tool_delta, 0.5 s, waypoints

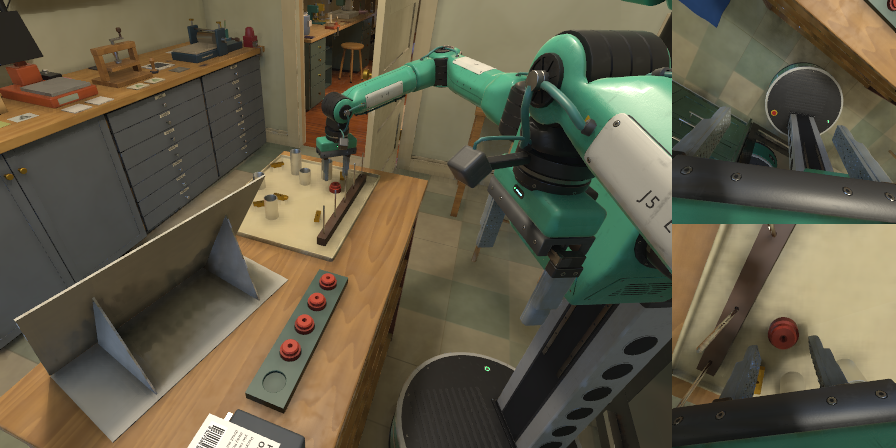R 16 551 984, 0 100 0, -93 0 -36, 52. L 204 284 295, 0 100 0, -7 0 100, 110. Base. Camera 614, 2 60 80, 100 -3 0

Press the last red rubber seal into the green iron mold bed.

R502500528 L500500500 B500500500
